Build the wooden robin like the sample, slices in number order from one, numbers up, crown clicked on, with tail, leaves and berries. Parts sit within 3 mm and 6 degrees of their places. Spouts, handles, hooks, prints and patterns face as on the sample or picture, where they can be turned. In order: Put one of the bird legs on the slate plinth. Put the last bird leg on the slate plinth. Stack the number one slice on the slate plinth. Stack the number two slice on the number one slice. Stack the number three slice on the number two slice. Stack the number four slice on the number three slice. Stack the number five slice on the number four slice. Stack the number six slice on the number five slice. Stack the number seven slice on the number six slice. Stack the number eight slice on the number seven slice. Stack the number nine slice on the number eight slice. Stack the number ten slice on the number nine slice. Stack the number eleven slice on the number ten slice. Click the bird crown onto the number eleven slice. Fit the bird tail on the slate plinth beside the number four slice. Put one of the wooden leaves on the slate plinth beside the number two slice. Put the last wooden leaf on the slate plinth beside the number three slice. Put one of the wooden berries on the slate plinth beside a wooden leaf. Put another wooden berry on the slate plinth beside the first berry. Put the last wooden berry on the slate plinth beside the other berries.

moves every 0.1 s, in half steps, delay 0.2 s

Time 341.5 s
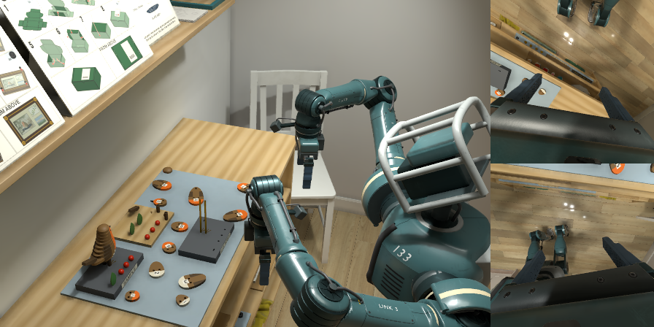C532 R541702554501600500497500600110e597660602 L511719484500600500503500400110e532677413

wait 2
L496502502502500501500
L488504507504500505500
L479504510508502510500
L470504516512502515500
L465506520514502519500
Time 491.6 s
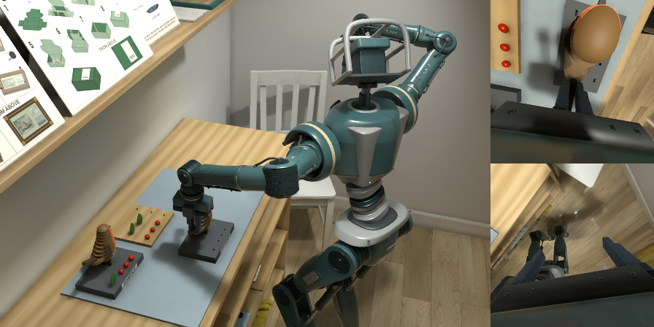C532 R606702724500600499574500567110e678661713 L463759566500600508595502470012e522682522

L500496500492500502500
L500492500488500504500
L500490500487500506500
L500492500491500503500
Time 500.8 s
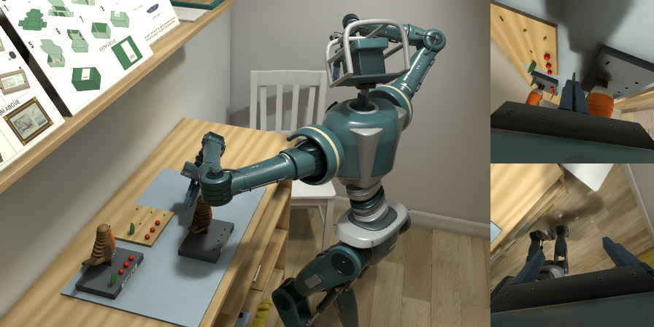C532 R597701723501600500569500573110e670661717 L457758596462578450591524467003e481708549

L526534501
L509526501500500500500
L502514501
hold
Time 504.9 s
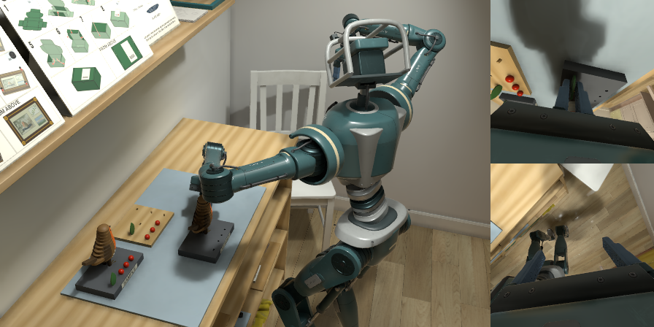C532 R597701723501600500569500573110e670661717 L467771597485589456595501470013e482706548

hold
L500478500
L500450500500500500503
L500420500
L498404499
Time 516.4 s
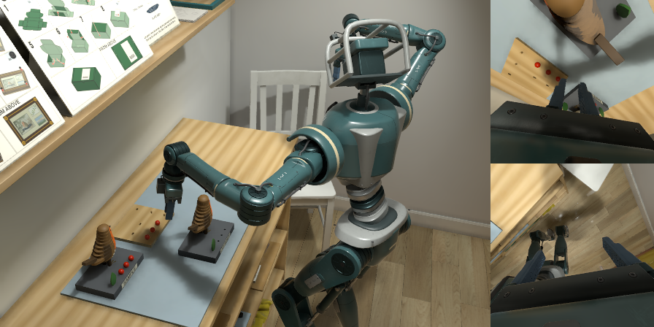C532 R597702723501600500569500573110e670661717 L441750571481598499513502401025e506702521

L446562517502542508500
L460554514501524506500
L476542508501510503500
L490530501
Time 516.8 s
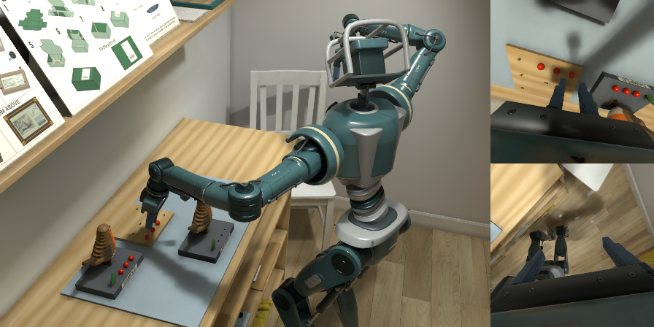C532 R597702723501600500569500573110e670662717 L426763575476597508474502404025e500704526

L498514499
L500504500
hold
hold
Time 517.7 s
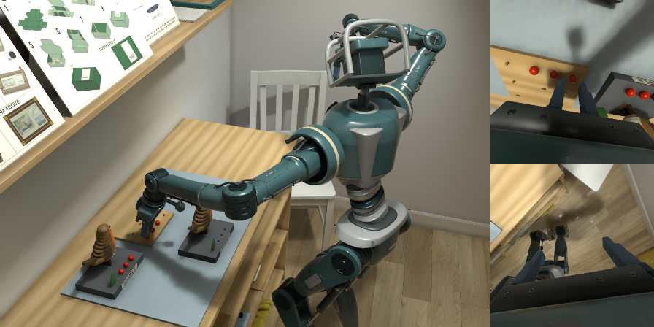C532 R597702723501600500569500573110e670661717 L423772576474596509469501405025e497705529

L502512501
hold
L500500500
hold
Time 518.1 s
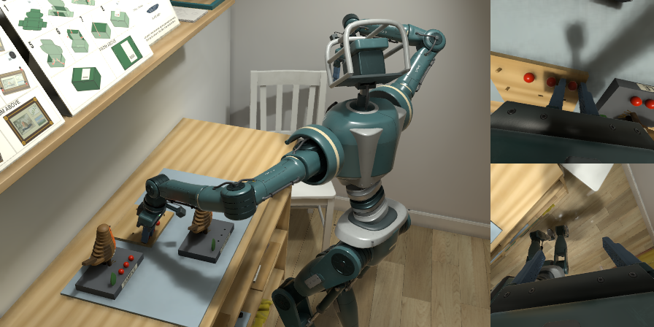C532 R597702723501600500569500573110e670661717 L423776576474596509469501405025e496705529

L500500500500500500482
hold
hold
hold
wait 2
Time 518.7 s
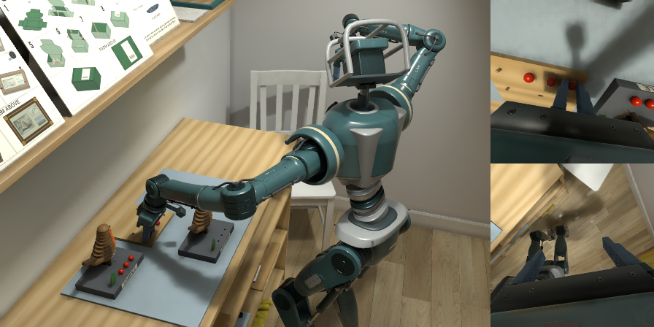C532 R597702723501600500569500573110e670661717 L423776576474596509469501405016e496705529

L500488500
L502474501
L510458499
L521444497500502500500
L544426496500508500500e535492468
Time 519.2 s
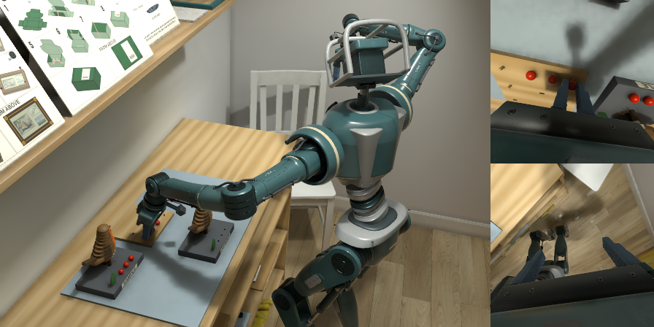C532 R597702723501600500569500573110e670661717 L423773576474596509469501405016e497705529

L564412494500512500500e549494463
L577408493500516500500e553494463
L584410493501518498500e558496464
L588416494501518498500
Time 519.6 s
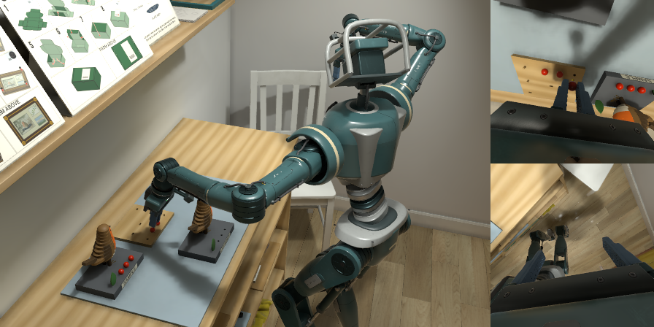C532 R597702723501600500569500573110e670661717 L434755575474596511463500407016e507703521

L594422493498516499500
L602432491498516499500
L608448490501518498500
L606480492501518498500e574516475
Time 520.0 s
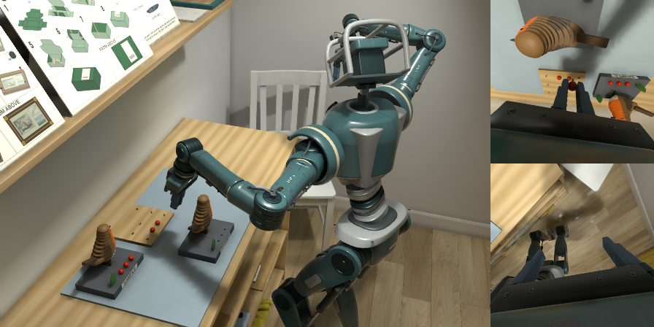C532 R597702723501600500569500573110e670661717 L451740574475596513453500412016e517702515

L597516492499516497500
L573560495499514497500
L550594497501514498500
Re500500500 L529612500500510500500e549510494
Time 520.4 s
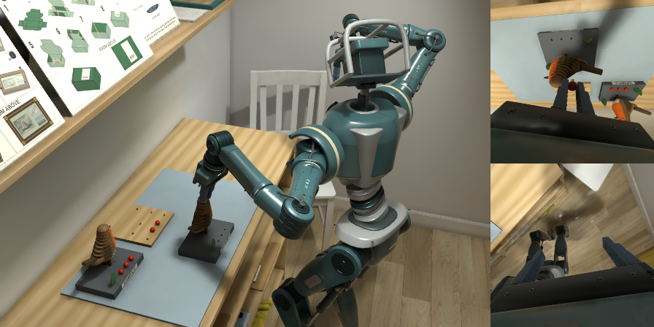C532 R597702723501600500569500573110e670661717 L475737572477596516442499419016e537705509

Re500500500 L513612499e526508498
Re500500500 L503594499500502500500e507504500
Re500500500 L501574498e498500499
L500548500e494498501
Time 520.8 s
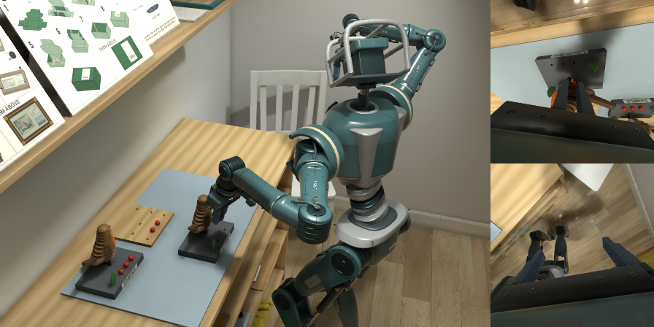C532 R597702723501600500569500573110e670661717 L480760572479596517437500422016e544706508

L500528500e498500499
L500512500
L500504500
hold
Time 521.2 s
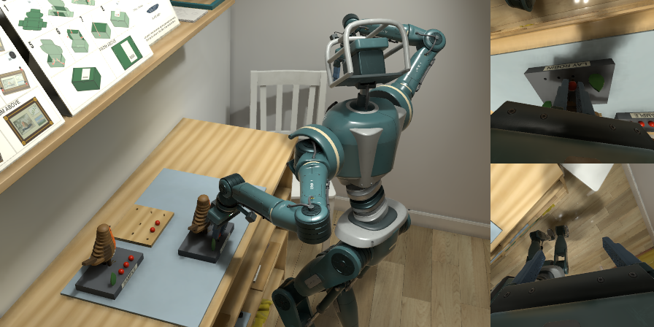C532 R597702723501600500569500573110e670661717 L480769572479596517437500422016e543706508

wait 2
L502506501
L502512501500494500500
L500512500500476500500
L500508500500460500500
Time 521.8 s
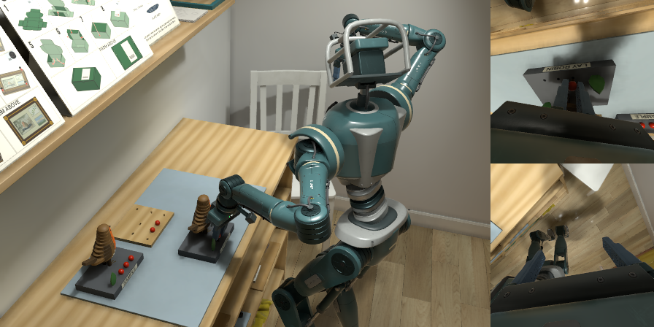C532 R597702723501600500569500573110e670661717 L480770572479596517437500422016e543706508

L500506500500450500500e489512502
L500506500500448500500
L500506500501466498500
L500504500
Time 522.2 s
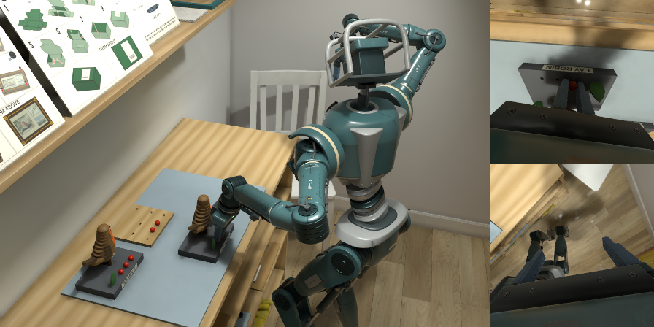C532 R597702723501600500569500573110e670661717 L480772572474596510463500407016e540708509

hold
hold
L499514502500504500500
L497526501500508500500
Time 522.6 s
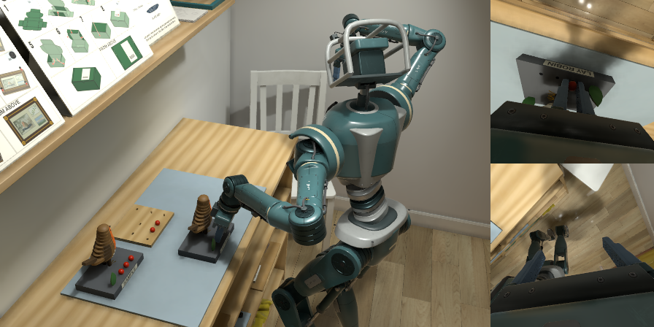C532 R597702723501600500569500573110e670661717 L480772572474596508473501404016e540708509

L497524501
L497522501
hold
hold
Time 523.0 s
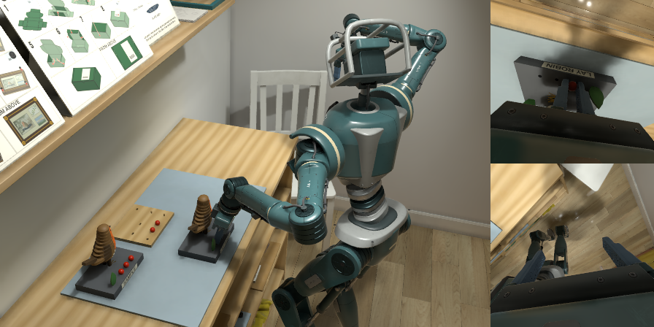C532 R598702723500600500569500573110e670661717 L480773572473596509470500405016e539707509

L500512500
L500502500e499504502
Le500506500
L500500500
hold
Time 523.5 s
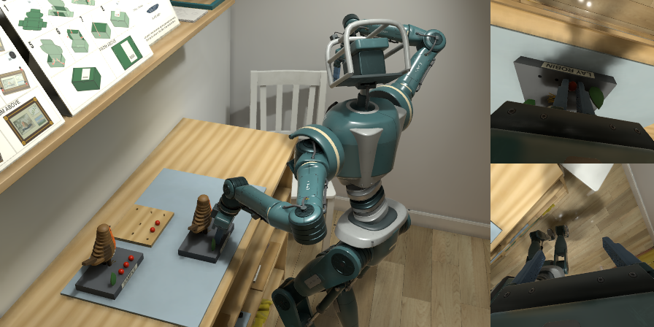C532 R597702723501600500569500573110e670661717 L480773572474596509470500405016e540708509

hold
L500500500500502500510
L500500500500502500503
L500500500500500500500
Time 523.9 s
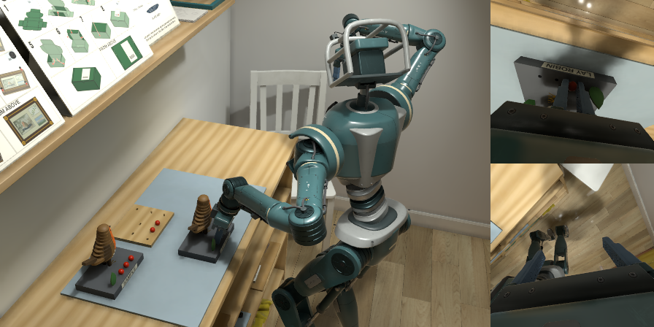C532 R597701723501600500569500573110e670661717 L480773572474596509469501405018e540708509

hold
hold
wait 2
L500476500500500500506
L500448500
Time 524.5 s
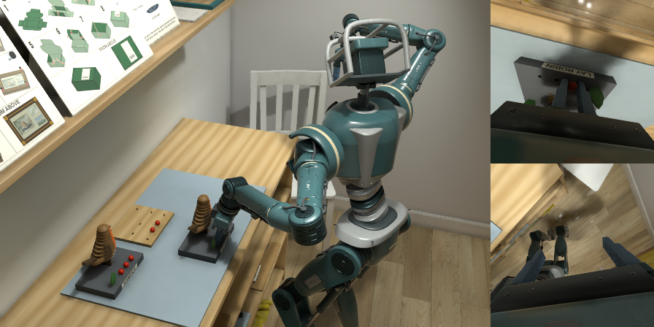C532 R597702723501600500569500573110e670661717 L480773572474596509470501405019e540708509

L500416500e507502500
L500394500e499508502
L497380501e483504503
L493380503500496500500e462498506
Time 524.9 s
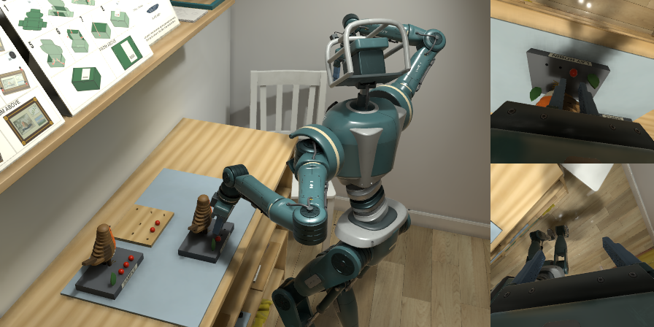C532 R597702723501600500569500573110e670661717 L480757572474596509470501405025e541708509

L472396506500486500500e435490512
L446422512500476500500
L415464520501466498500
L393504527498460499500
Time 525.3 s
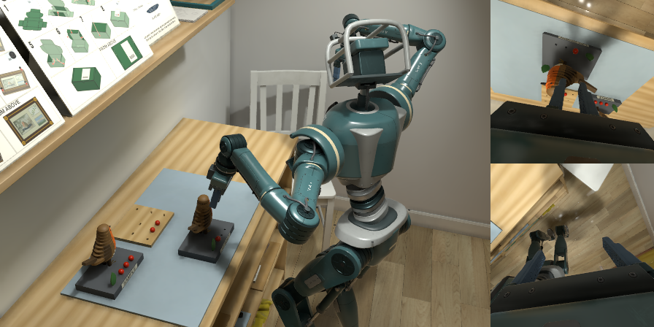C532 R597702723501600500569500573110e670662717 L476736573473596507476501403025e534708510

L385538529500458500500
L387558528500456500500
L394572526499454502500
L400580525499456502500
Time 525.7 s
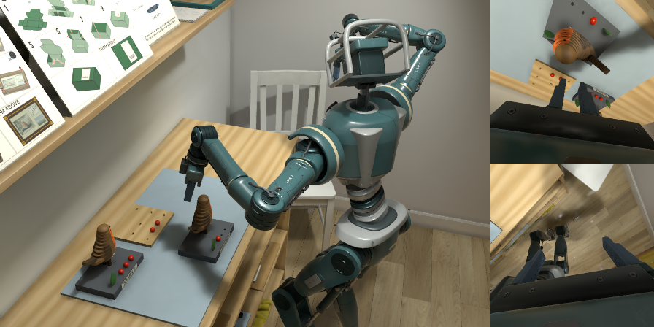C532 R597702723501600500569500573110e670661717 L454738578474597500504501400025e513703517

L408586523499458502500
L417588519499460502500
L438584514501470503500
L460572509501482503500
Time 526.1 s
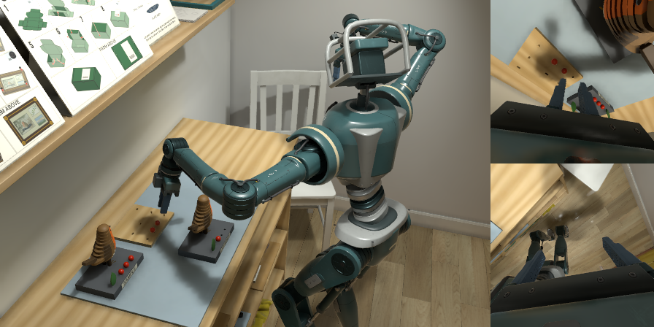C532 R597702723500600500569500573110e670661717 L432757584476597491539501408025e493705532

L479552503
L493534500
L498516499
L500506500
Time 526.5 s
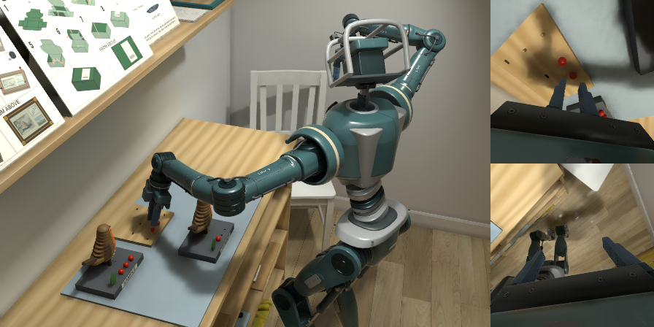C532 R597702723501600500569500573110e670661717 L426768585476597489546502411025e490707536

hold
hold
hold
L499516502
L497532501
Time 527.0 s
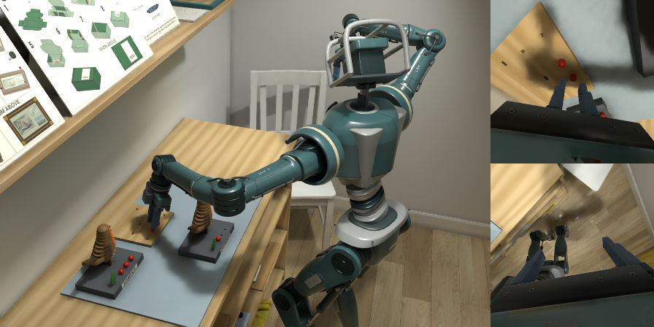C532 R597702723501600500569500573110e670661717 L426769585476597489546502411025e490707536

L498534499
L501524498
L500512500
hold
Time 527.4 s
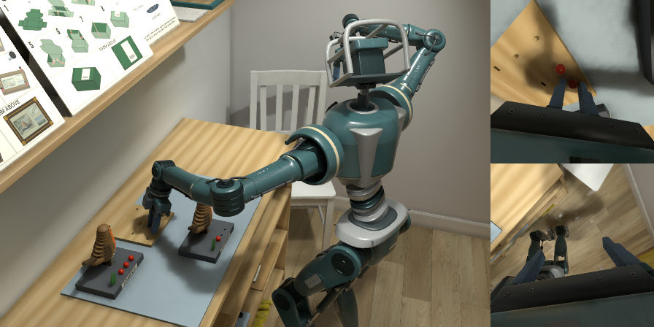C532 R597702723501600500569500573110e670661717 L426775585476597489546502411025e489708537

L500500500
hold
L500500500500500500482
L500500500
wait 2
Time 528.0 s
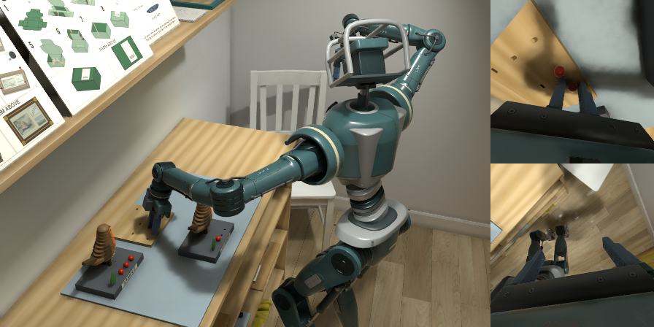C532 R597702723501600500569500573110e670661717 L426776585476597490546502411020e489708537

hold
hold
L500486500
L500472500
L506454499500502500500
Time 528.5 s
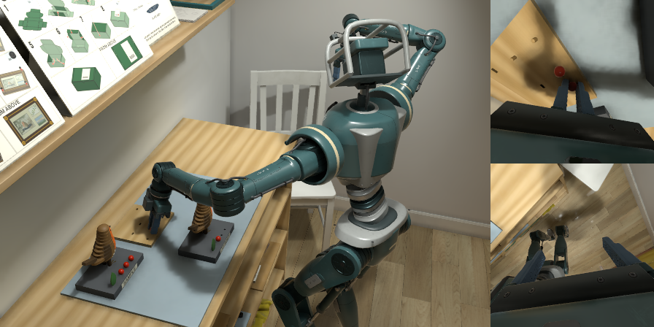C532 R597702723501600500569500573110e670661717 L426776585476597489546502411016e489708537

L516438498500508500500
L534418496500522500500
L552406494498538499500
L568400492498548499500
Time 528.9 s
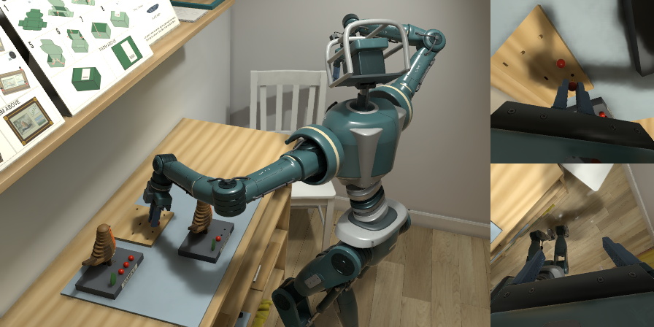C532 R597702723501600500569500573110e670661717 L428764585475596491542502409016e492706533

L579404493500550500500e553492453
L589412492501552498500e555500453
L596420489499552497500
L604434488499552497500
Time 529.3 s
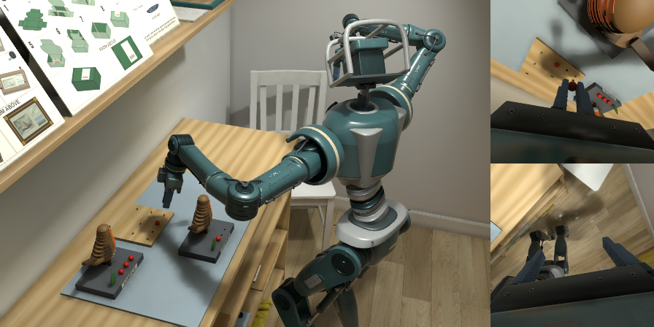C532 R597702723501600500569500573110e670662717 L441746584473596498513501401016e501703525

L611452488499552497500
L611486488501552498500
Re500500500 L603522489501550498500e589522463
L579566493498546499500e590524469
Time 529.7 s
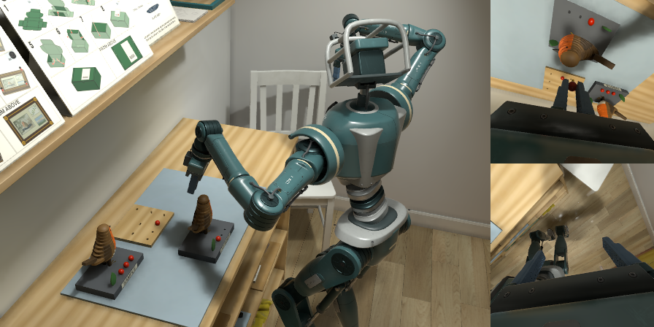C532 R597702723501600500569500573110e670661717 L466731581474596508470500404016e519704514

L555600496498544499500e585516477
L530616498501530498500e564508487
L514616500501516498500e537500496
L504598501e514496497
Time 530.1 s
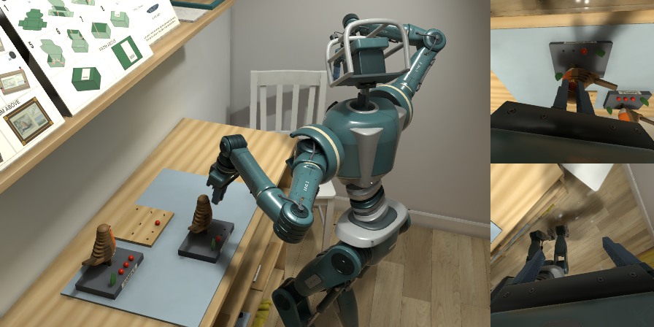C532 R597702723501600500569500573110e670661717 L481747579478596515441499419016e536708509

L503576499e504496498
L500550500
L500532500500500500500
L500514500
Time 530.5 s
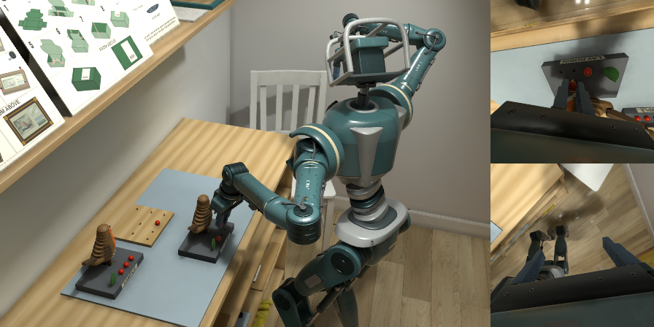C532 R597701723501600500569500573110e670661717 L482765579479596517438500422016e537707509

hold
hold
hold
hold
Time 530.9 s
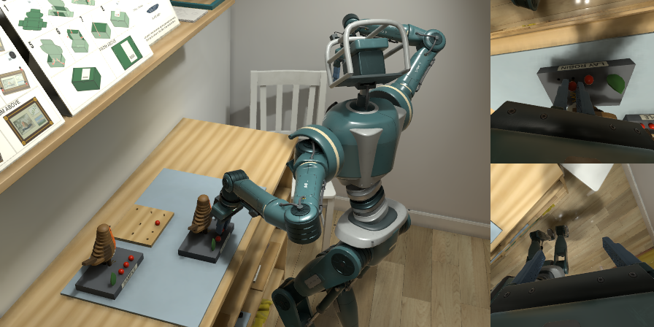C532 R597702723501600500569500573110e670661717 L482770579479596517438500422016e537707509

L497498501
L492500502 B498499500
L488500504 B495497500
L484500506 B492496500
L478498507 B490495500
L474500507 B488494500
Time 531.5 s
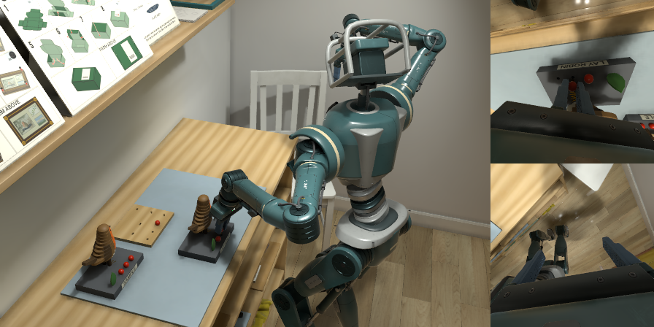C532 R598702723501600500569500573110e671661717 L482770580479596517438500422016e536707509

L473500508 B487494500
L473500508 B487494500
L472500510 B487494500
L473500508e476506508 B488494500
